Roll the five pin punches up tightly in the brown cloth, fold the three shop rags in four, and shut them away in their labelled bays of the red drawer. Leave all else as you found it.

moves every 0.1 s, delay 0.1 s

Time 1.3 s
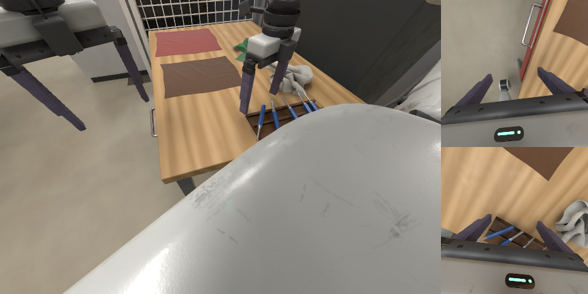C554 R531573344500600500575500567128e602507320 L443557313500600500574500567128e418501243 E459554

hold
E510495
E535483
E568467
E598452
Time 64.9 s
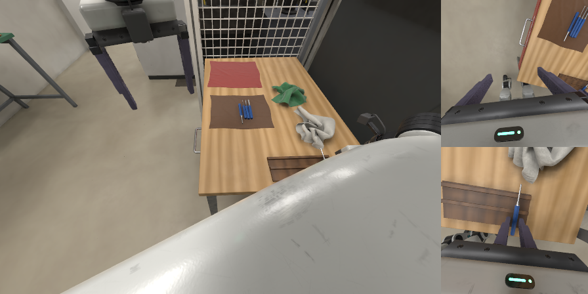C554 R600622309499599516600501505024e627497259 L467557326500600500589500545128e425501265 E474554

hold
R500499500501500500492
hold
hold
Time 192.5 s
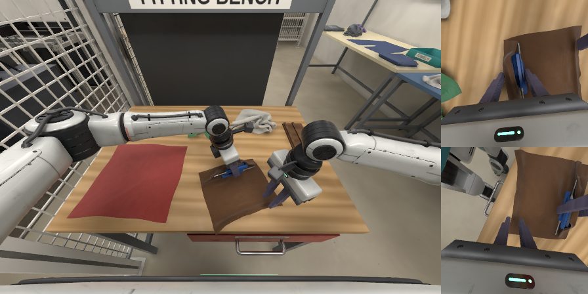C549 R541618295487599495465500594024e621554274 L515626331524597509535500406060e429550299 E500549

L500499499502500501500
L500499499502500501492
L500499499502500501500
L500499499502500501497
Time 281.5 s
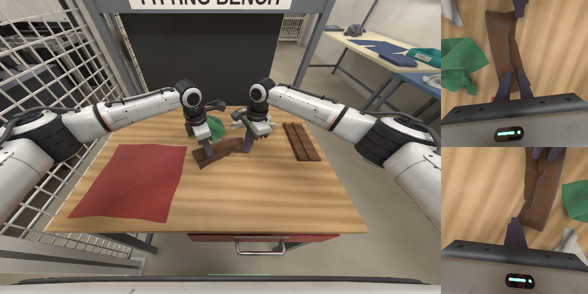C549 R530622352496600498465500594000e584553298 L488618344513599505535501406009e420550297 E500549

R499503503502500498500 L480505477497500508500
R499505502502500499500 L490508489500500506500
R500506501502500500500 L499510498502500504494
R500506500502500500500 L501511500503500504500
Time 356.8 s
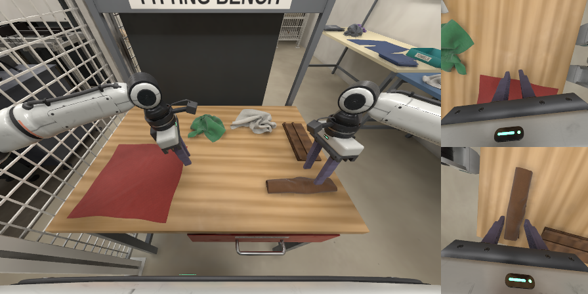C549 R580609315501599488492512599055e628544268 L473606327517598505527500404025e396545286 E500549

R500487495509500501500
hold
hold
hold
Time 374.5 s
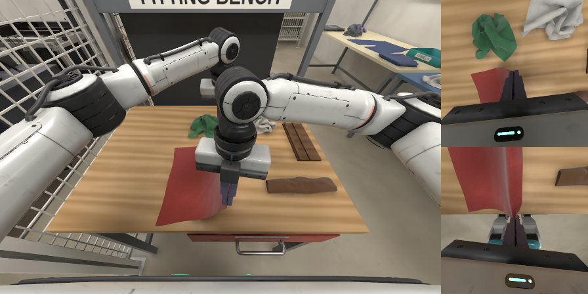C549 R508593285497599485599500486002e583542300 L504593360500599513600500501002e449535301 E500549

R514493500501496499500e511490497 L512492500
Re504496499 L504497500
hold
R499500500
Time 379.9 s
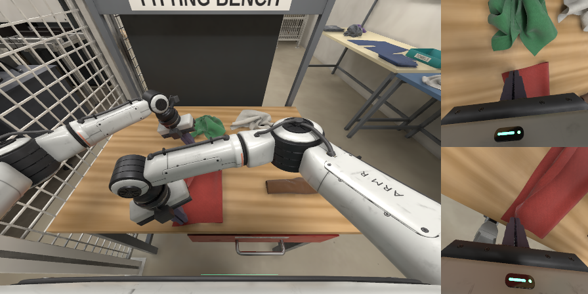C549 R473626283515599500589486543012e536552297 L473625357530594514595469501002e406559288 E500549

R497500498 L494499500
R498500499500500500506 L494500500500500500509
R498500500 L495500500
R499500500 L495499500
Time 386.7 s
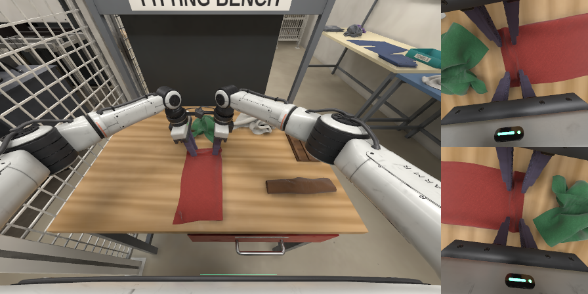C549 R495627355483598500499500600021e559553301 L473627353517599500501500400021e415556294 E500549

R501502500
hold
R501502499499500500496 L500502500500500500495
hold
hold
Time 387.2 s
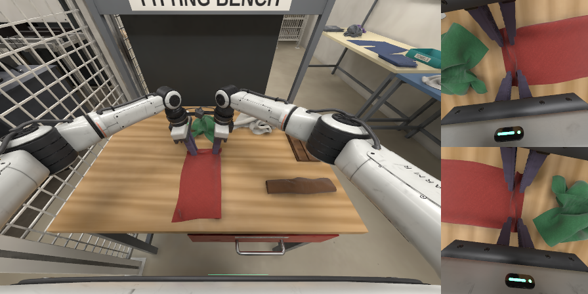C549 R496627355483598500499500600017e559553301 L473627353517599500501500400016e415556294 E500549

hold
R500502500499500500495 L500501500499500500495
hold
hold
R501502499500500500500
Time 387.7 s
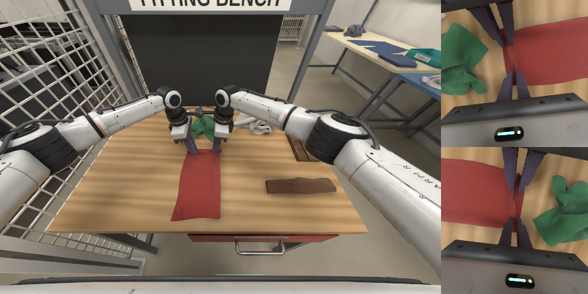C549 R495627355483598500499500600012e558553301 L473627353517599500501500400012e415556294 E500549

R501502499500500500496 L500502500500500500497
hold
hold
hold
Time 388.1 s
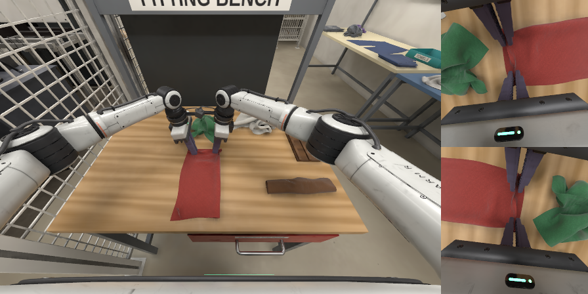C549 R496627355482598500499500600006e559553301 L473627353517599500501500400008e415556294 E500549

R500502499500500500495 L500501500500500500495
hold
hold
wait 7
R501498497 L499498498
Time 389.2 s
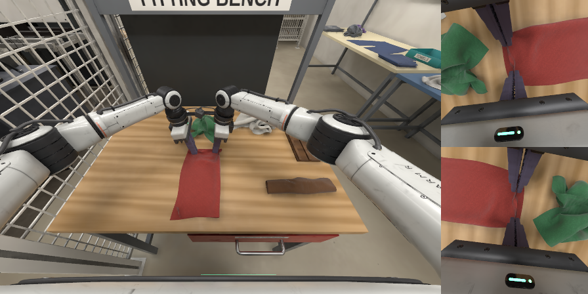C549 R495627355482598500499499600002e560553301 L473627353517599500501500400003e415556294 E500549

R501494495e506494502 L499495496
R501492495 L500492495
R500491494 L500491494
R500488491499500500500 L500489492
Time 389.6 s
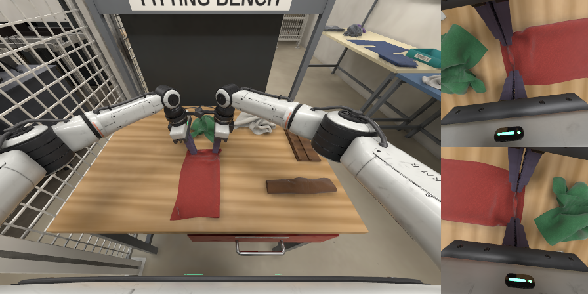C549 R496625353482598500499499600002e562551302 L473625351517599500502500400003e413555293 E500549

R500486489 L500486489
R500485488 L499485487e489491497
R500485487 L499485487
R500485487 L499485488
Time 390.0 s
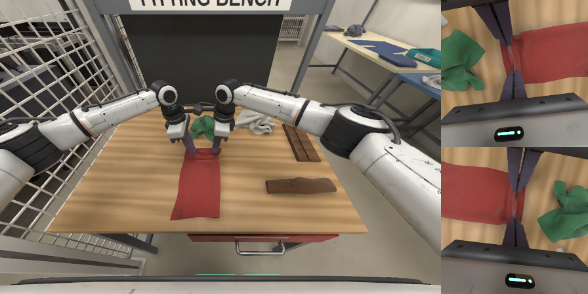C549 R496620349482598500499500600002e566549302 L473620346517599501501500400003e409553292 E500549

R500487488 L499486489
R500492493 L499492493
L500498497
R500500500
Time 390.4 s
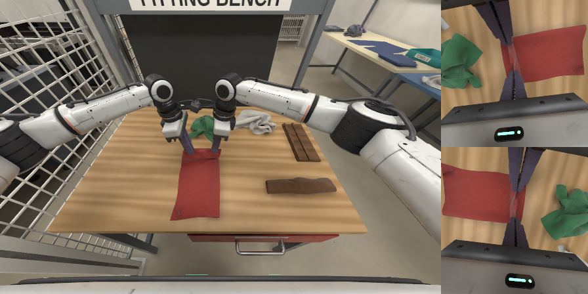C549 R496614344482598500499500600002e570547302 L473614342517598500501500400003e406550291 E500549

hold
R500499499 L500499499
R500493492501500500500 L499493492501500500500
R499486485 L498486485
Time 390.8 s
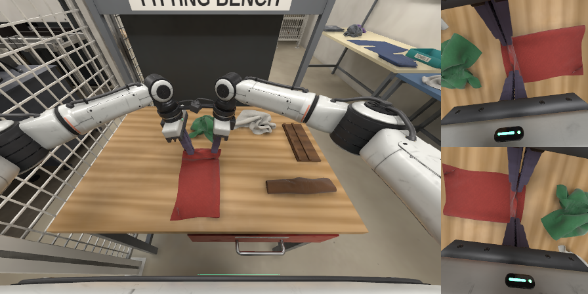C549 R495614344482598499499500600002e570547302 L473614342517599500501500400003e406550291 E500549

R499483481502500499500 L498483482502500500500
R499483481 L499483482
R500484482501500500500e508490500 L499483482501500500500
R499483482e510488499 L499483482501500500500
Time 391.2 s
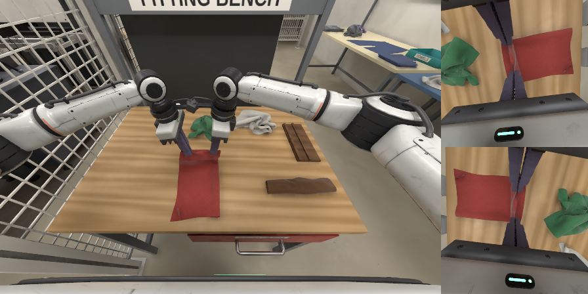C549 R495607337483598503499497600002e574544302 L472607335517598503502503400003e400548288 E500549

R499483481501499500500 L499483481501500500500
R499485481 L499485482501500500500
R499493483501500500500 L499493484501500500500
R499501485502500500500 L499500485501500500500
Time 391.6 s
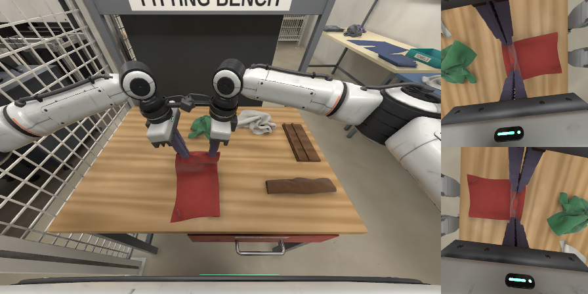C549 R495600328482598505498495600002e578539302 L472600326518598506502506400003e396545285 E500549

R499504486502500500500 L499504486502500500500
R499505486502500499500 L499505486502500500500
R499508485502500499500 L499509485502500500500
R499512484502500500500 L499512485502500500500
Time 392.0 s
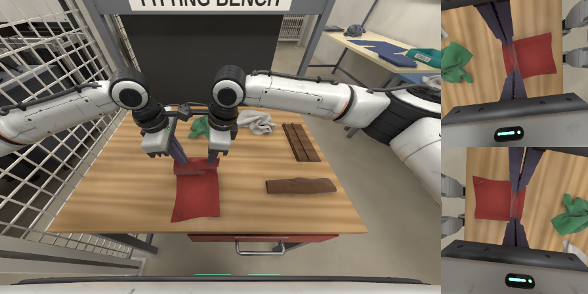C549 R494601322483598508499491600002e579540301 L472601320518598509502509400003e392546282 E500549

R499513485 L499513484502500500500
R499513485502500500500 L499513484502500500500
R499514485502500500500 L499513485502500500500e495502494
R500514484502500500500 L499514485502500500500
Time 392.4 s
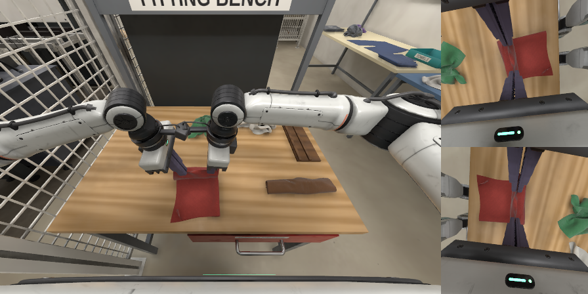C549 R494606315483598511499488599002e580542301 L471606313518598512502512401003e389549279 E500549

R500513484502500500500 L499513485502501500500
R499513485502500500500 L499513484502500500500
R499513485502500500500 L499513485502500500500
R500513486502500500500 L499513486502500501500
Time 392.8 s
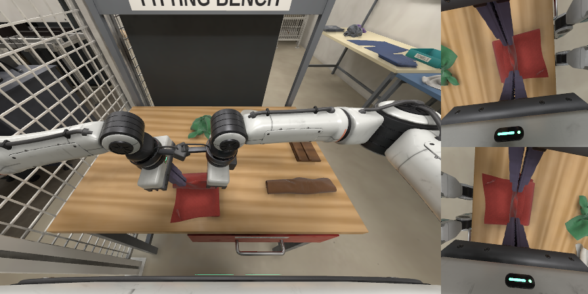C549 R494612308482597514499485599002e580546301 L471612306518597515502515401003e387551276 E500549

R500512487502500500500 L500513487
R500513487 L500513487501500500500
R500513486501500500500 L499513486502500500500
R500513486502500500500 L499512486502500500500
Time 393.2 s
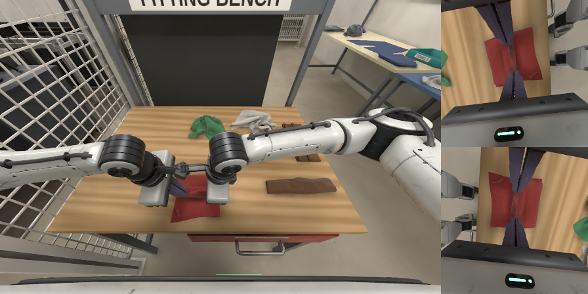C549 R493618302482597517499482598002e580549300 L471618300517597518501518402003e386554273 E500549

R500512486502500500500e496504500 L500512486501500500500
R500511488502500500500 L500511488501500500500
R500507493 L499507492501500500500
hold
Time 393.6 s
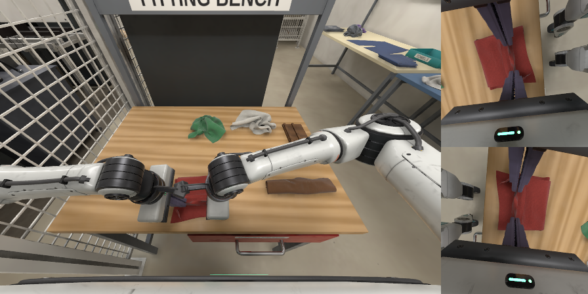C549 R493624296482596520499479598002e578552300 L471624294517596520502520402003e385557271 E500549

L500501500
hold
L500500500
R500500500500500499510 L500500499500500500510
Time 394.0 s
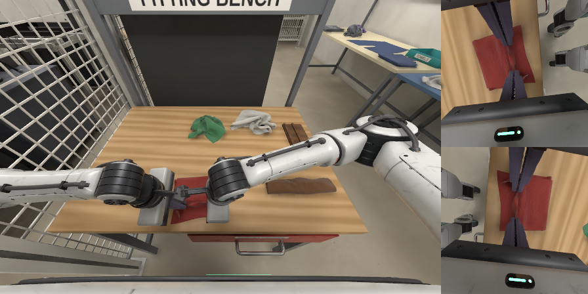C549 R494624295482596520499479598002e578552300 L471624294517596520501521402003e384558270 E500549

R500500498499500499507 L500500498499500500506
R500499496499500500515 L499501497499500500515
R500499496498500500500 L500500496499500500500
R500500496498500500513 L500500495498500500519
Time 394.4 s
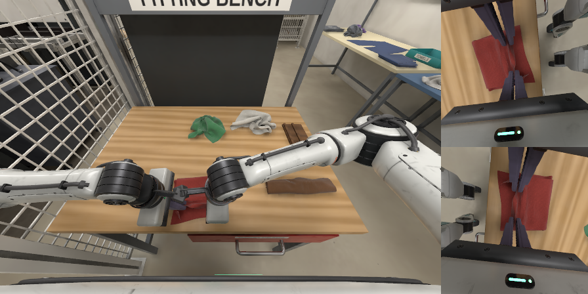C549 R494624295482597519499480598012e578552300 L471624293517596520501520402009e384558270 E500549

R500500496498500500500 L500501495498500500500
R500500495498500500515 L500501496498500500509
R500500495 L500501495498500500500
R500500495498500500508 L500500495498500500509
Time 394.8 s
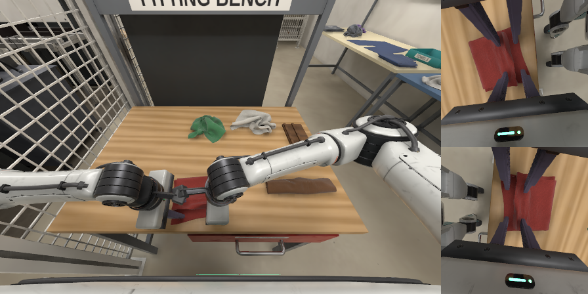C549 R494624293483597516499483599033e578553300 L471625291518597517501517401037e384558270 E500549

R500500496 L500501495498500500500
R500499496498500500500 L500500496498500500500
R500494495497500500500 L500494496498500500500
R501489496497500500500 L499487498497500500500
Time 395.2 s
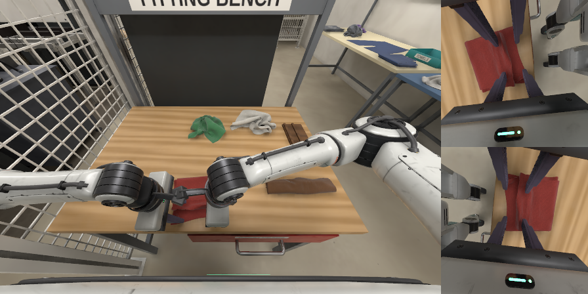C549 R494624291483598514499486599041e578553300 L471625288518597514501514401046e384558270 E500549

R502486497497500500500 L499484498496500501500
R501487498497500500500 L499485498497500500500
R500492499 L499491499498500500500
hold
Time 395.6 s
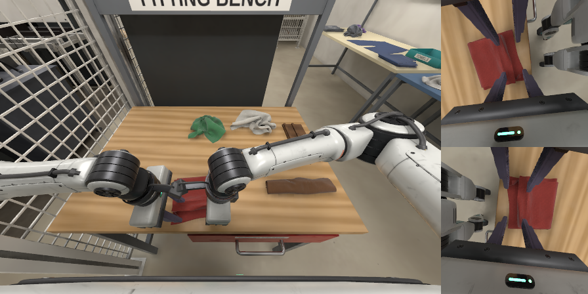C549 R494619289482598509499491600041e579551300 L470619287517598509501509400046e384555271 E500549

L501500500
hold
hold
hold
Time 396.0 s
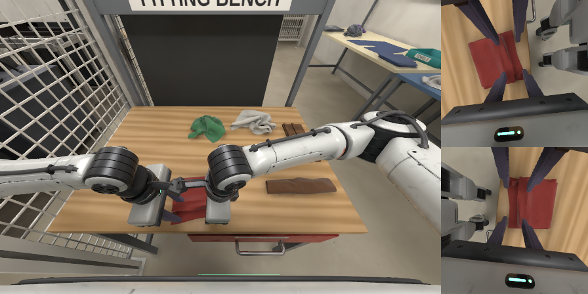C549 R494618289483598509499491600041e579550300 L470618287517598509501509400046e384555272 E500549

hold
L500501500
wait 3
R500500508497500500491 L500500509498500500490
R499501517495500500482 L500501518496500500479
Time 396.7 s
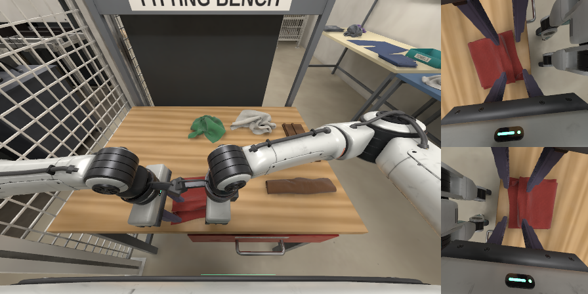C549 R494618289483598509499491600041e579550300 L470618287517598509501509400046e384555272 E500549

R499501521495500500500 L501501522495500500500
R499501521496500500472 L501501521495500500469
R499500520496500500500 L501501520496500500500
R499500520496500500494 L501501521496500500484
